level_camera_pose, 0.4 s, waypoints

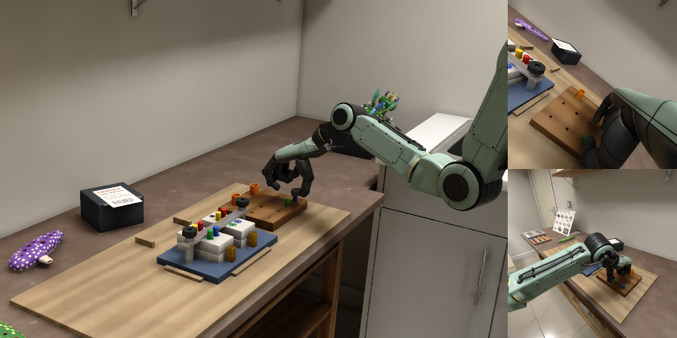R 110 606 1545, -8 100 4, -87 -9 49, 17, tips 22 31 129, 23 82 131, 8 52 89, -13 48 80. Base. Camera 1477, 2 33 94, 100 -5 0
R527651636492600504413491549017t500500500i500500500m500500500r500500500 B500500500

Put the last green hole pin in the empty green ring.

R529654637492600505414491550017
